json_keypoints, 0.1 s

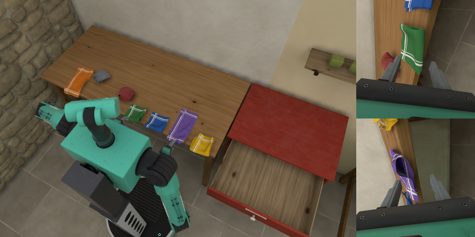R 403 -92 798, 93 0 -38, -38 0 -93, 59. L 383 263 866, 82 0 -57, -57 -2 -82, 59. Base. Camera -223 -524 2385, 45 27 -85, 47 -88 -4
{"right": {"points": [292.0, -92.0, 843.8, 418.0, -91.8, 834.8, 388.1, -91.6, 761.9]}, "left": {"points": [284.0, 263.1, 933.7, 360.5, 262.6, 833.2, 405.1, 264.1, 898.0]}, "base": [0.0, 0.0, 0.000]}

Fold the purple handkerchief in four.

{"right": {"points": [293.7, -93.0, 844.2, 419.7, -92.9, 835.0, 389.7, -92.6, 762.1]}, "left": {"points": [284.8, 262.5, 933.7, 361.3, 262.1, 833.3, 406.0, 263.6, 898.1]}}
